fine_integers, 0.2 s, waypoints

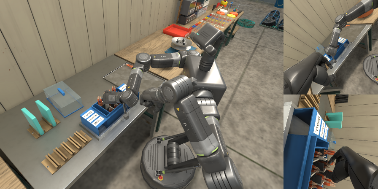R 515 56 1009, 21 -74 -64, 97 25 3, 14, tips 14 22 124, 16 60 126, 7 44 68, -10 42 60, -21 41 54. L 261 303 1236, 0 0 -100, -65 76 0, 9, tips 15 -30 124, 16 -65 126, 6 -43 74, -10 -40 66, -21 -40 59. Base. Camera 300 783 1753, 2 -73 -68, -99 -9 7
51480,5628,100865,14579,18492,-6460,1446,1436,2242,12424,1603,5963,12576,663,4414,6772,-969,4191,5965,-2108,4064,5386,26137,30255,123595,10788,-29467,12,936,1491,-2957,12427,1555,-6459,12580,636,-4327,7432,-971,-3994,6605,-2141,-3953,5908,0,0,0

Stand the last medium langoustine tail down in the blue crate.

51709,5666,100875,14579,18491,-6461,1470,1405,2207,12424,1592,6006,12601,661,4408,6774,-978,4193,5965,-2133,4138,5337,26161,30197,123603,10695,-29582,-25,944,1480,-2961,12429,1611,-6479,12583,632,-4333,7447,-979,-4059,6555,-2119,-3948,5846,-31,-14,-2
